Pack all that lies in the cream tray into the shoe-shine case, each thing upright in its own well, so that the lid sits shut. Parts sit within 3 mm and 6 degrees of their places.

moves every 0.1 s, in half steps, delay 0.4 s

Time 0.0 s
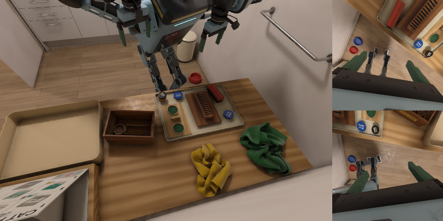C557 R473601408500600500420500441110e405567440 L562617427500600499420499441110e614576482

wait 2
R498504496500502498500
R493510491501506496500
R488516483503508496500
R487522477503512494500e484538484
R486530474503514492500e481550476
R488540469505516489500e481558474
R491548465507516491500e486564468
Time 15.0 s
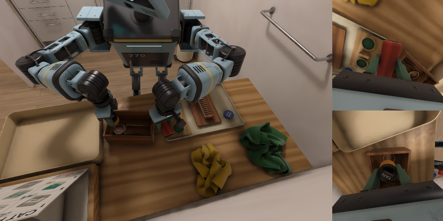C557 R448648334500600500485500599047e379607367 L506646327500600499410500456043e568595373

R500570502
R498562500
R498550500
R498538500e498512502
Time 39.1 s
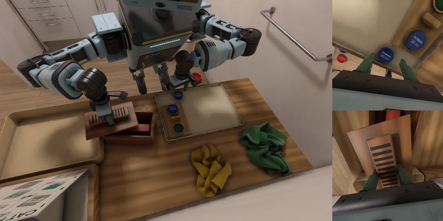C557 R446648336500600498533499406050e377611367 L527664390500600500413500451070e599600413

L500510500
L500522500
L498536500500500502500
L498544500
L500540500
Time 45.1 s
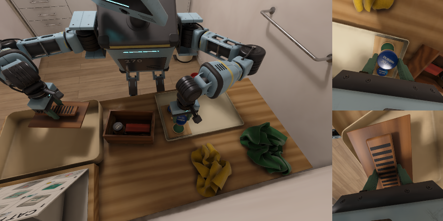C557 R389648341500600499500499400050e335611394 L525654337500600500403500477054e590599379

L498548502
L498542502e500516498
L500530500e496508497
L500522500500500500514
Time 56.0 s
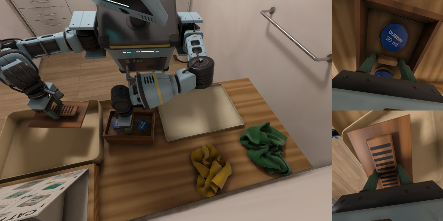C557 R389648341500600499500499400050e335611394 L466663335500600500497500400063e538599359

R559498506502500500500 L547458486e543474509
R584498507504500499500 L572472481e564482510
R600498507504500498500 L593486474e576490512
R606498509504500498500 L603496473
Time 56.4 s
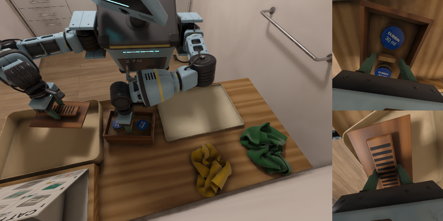C557 R392648341500600499499499400050e336611392 L468655334500600500497500400063e540595360

R608498510506500497500 L607500472
R608498510 L607500470
R608498510504500498500e573496428 L605500470
R608498510504498498500e578490433 L605500472
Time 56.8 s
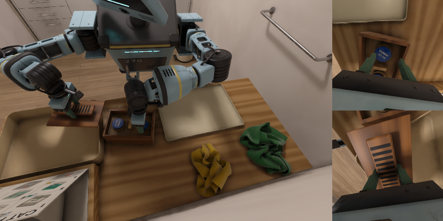C557 R413648343501600502499502400050e345612377 L487651329500600500497500400063e556592363

R608498510504498498500 L607500472
R606498510504500498500 L605500472
R596498508504500498500 L595500474e544502525
R577498506504500498500 L580500478
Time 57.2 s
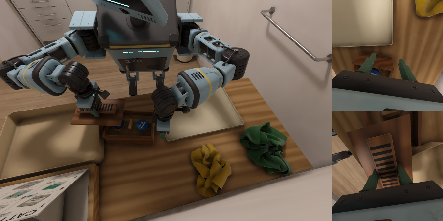C557 R437648346503600505499505400050e362611360 L510651323499600500497500400063e573594368

R549498506 L553498485
R525498503 L529500492
R508498501 L512500496
hold
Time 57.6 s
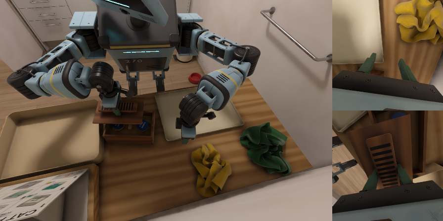C557 R458648348504600508499508400050e381611350 L531651318499600500497500400063e583595374

L500500500
hold
R502500498
R506502485
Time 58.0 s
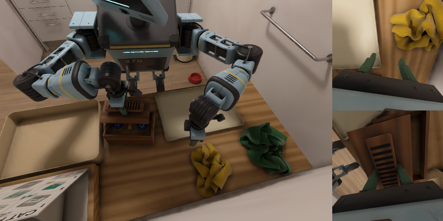C557 R461648348505600508499508400050e384611349 L535651316500600499497499400063e585596375

R513502472
R521504457
R524506449
R520506455
R514504468
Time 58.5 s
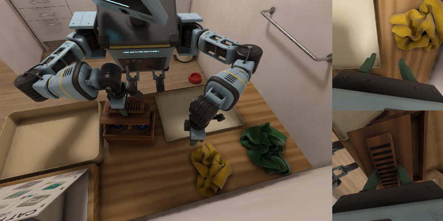C557 R462648346504600508499508400050e384611349 L535651316500600499497499400063e585596375

R506504485
R501506496
R498508498
R496508499
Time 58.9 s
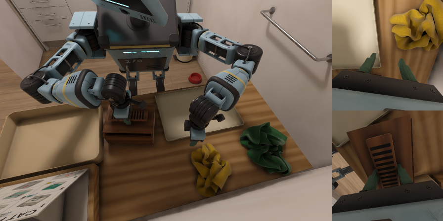C557 R467650336504600508499508400050e391612347 L535651316500600499497499400063e585596375

R493506495
R493502493
R495504495498500500500e496494501
R498508498494500503500
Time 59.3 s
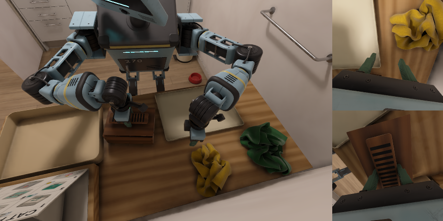C557 R467652335504600508499508400050e391613347 L535651316500600499497499400063e585596375

R500512500491500505500
R502514502491500505518
hold
R500504502
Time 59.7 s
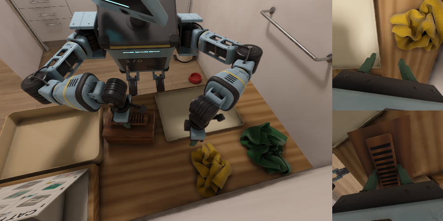C557 R466653334503600506499506400050e390612347 L535651317500600500497499400063e585596375

hold
hold
hold
R502488500
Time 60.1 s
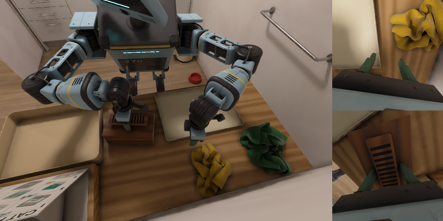C557 R466655335500600501499501400068e391612347 L535651316500600499497499400063e585596375

R500472500
R500448500e502460502
R500428502e502434504
R500422502e503428506
R500430502e503432510
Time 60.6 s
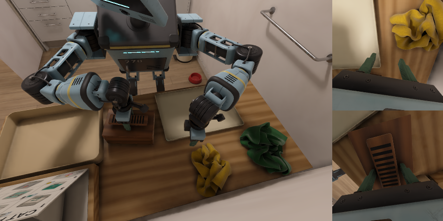C557 R466653335501600502499502400068e391611347 L535651316500600499497499400063e585596375

R502448500e507450507
R500472500
R500488500
hold
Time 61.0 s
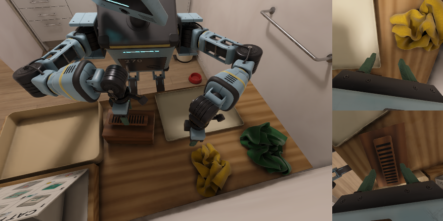C557 R466638335501600501499501400068e391596348 L535651316500600499497499400063e585596375

R500500500
hold
hold
hold
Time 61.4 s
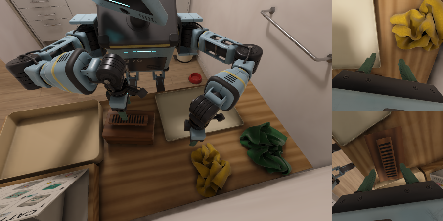C557 R466632335501600502499502400068e392594349 L535651316500600499497499400063e585596375

hold
hold
hold
hold
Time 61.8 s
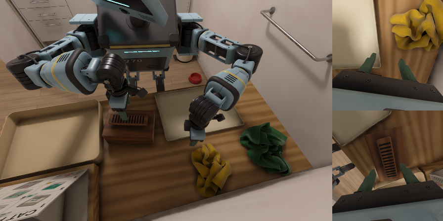C557 R466632335501600502499502400068e392594349 L535651316500600499497499400063e585596375

hold
hold
hold
hold
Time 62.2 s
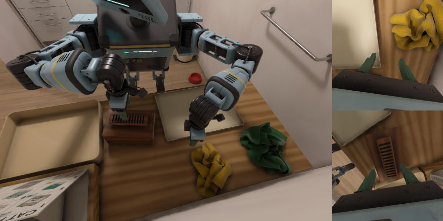C557 R466632335501600502499502400068e392594349 L535651316500600499497499400063e585596375

done
